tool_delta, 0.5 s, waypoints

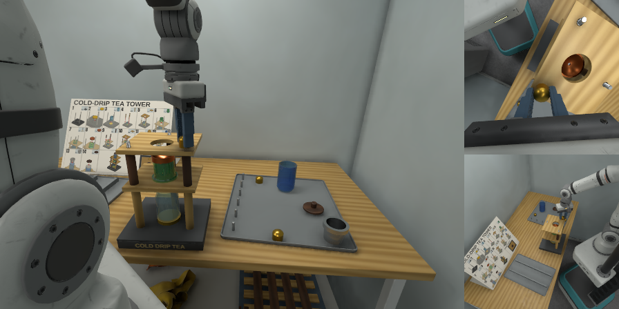R -97 154 479, 0 100 0, -52 0 85, 27. Base. Camera 414, 1 37 93, 100 -2 0

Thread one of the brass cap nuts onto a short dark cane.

R500501501500500627474
